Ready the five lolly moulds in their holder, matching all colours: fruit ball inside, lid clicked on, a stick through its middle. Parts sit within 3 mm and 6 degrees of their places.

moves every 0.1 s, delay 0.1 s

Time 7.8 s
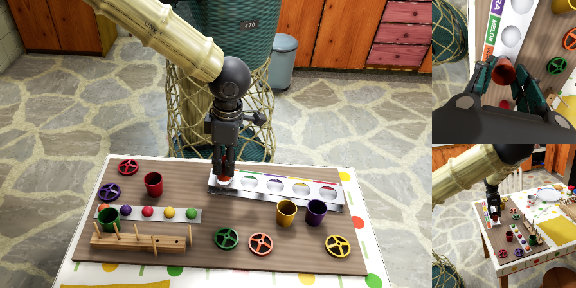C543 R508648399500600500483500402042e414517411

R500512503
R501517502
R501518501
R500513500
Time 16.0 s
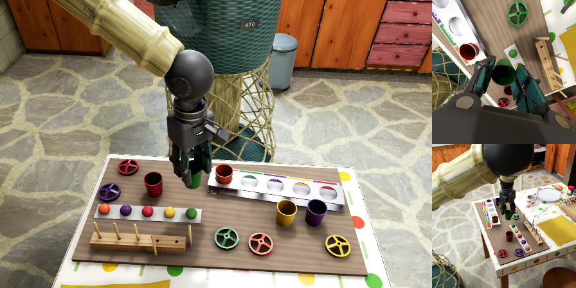C543 R494638385500600500428500430043e402515420

R543500517500482499500e535495483
R543501516500482499500e536496483
R542506516500482499500e538499482
R539512515500483499500e537503482
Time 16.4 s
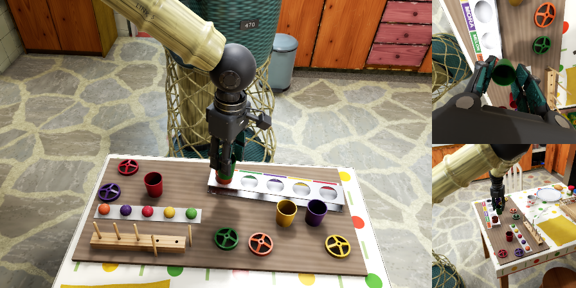C543 R513638392499600500450500413043e419513412

R529518511500483499500e530509483
R517522507500482499500e520512486
R507518502500484499500e510513490
R502511500500488500500e502510494
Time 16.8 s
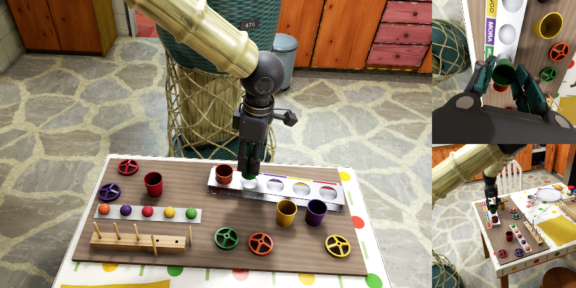C543 R524646396500600500475500403043e429517405

R500505500500493500500e500506497
hold
R501501500
hold
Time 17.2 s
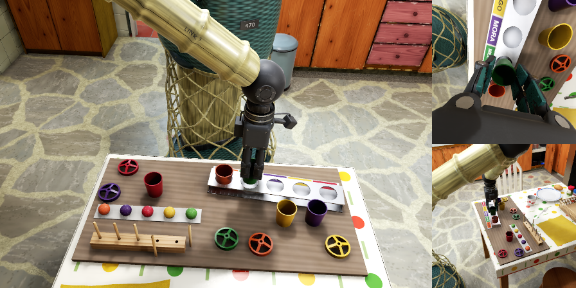C543 R524649396500600500483500401043e429518404

R500500500
hold
hold
hold
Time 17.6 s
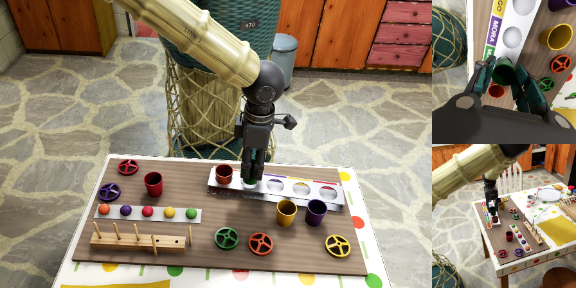C543 R524649396500600500483500401043e429518404

R500504501
R500510501
R500516501
R500518500
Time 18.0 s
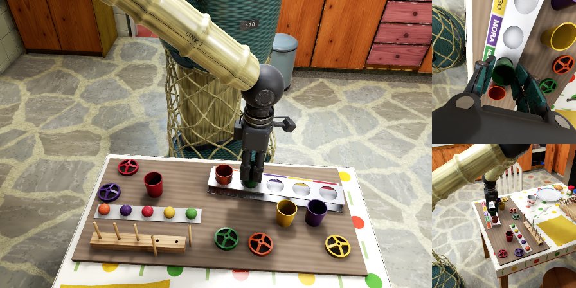C543 R524653397500600500483500401043e431520403

R500513500
R500506500e500505497
hold
hold
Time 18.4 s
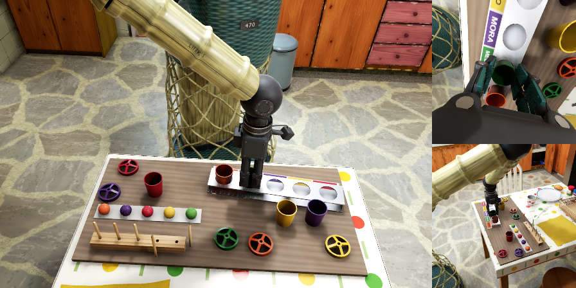C543 R524657396500600500483500401043e432522401

R500500501
hold
hold
hold
R501500500500500500512
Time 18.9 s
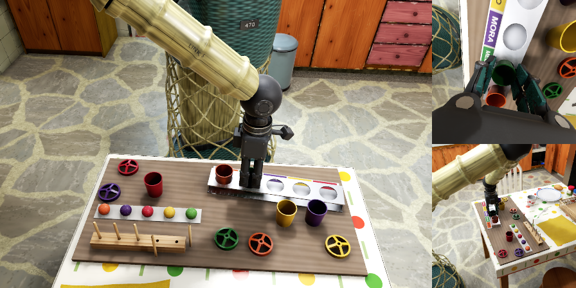C543 R524657397500600500483500401043e432522401

hold
hold
hold
hold
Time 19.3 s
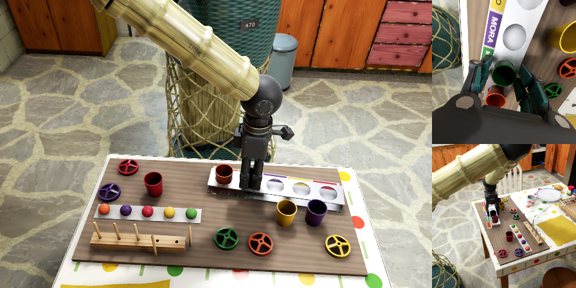C543 R524657396500600500483500401055e432522401

hold
R501491500
R504481498
R515472491e502490505
R527471483500500500507e512493501
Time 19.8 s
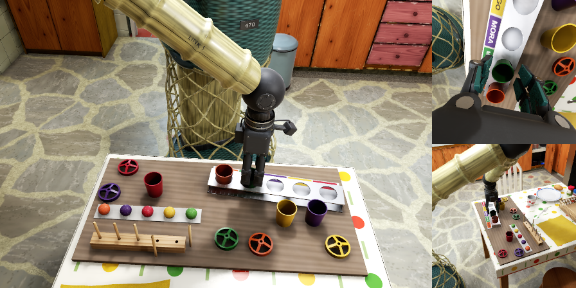C543 R527649395500600500483500401055e432519403

R538481475e526499494
R544493472e536505489
R545502471e541510487
R545506471e541513488
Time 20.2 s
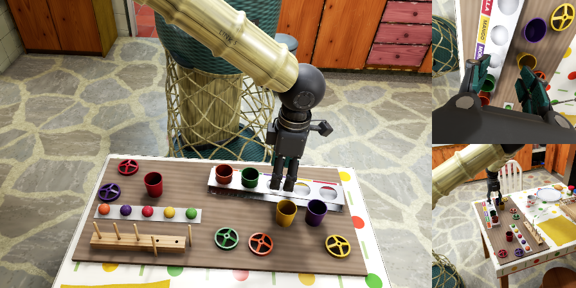C543 R545645382500600500483500401062e447520399

R541508474e538516489
R535510478e532516490
R522511486
R510511493
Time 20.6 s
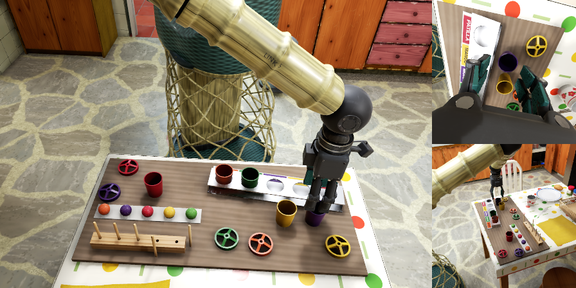C543 R560649373499600501483501401062e461527394

R503507498
R500502499
hold
R500500500
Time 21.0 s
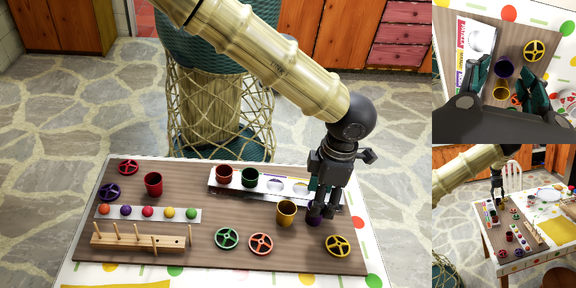C543 R561651372500600500483500401062e462528394

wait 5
R499500500
hold
hold
hold
R500506500
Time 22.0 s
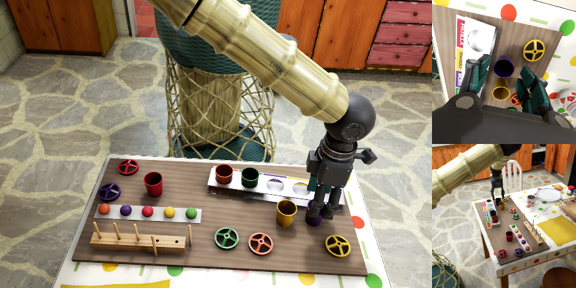C543 R560651372500600500483500401062e462528394

R500512500
R500515500
R501514500
R501509501
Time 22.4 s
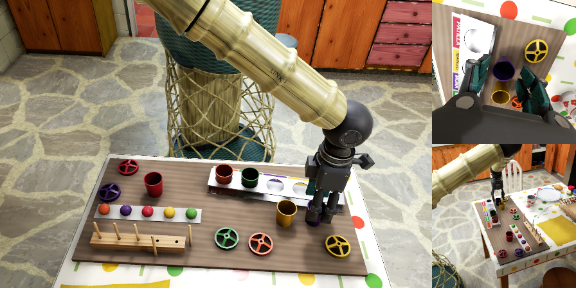C543 R560656372500600500483500401062e464530393

R500504501
R500501500
hold
R500500500500500500479
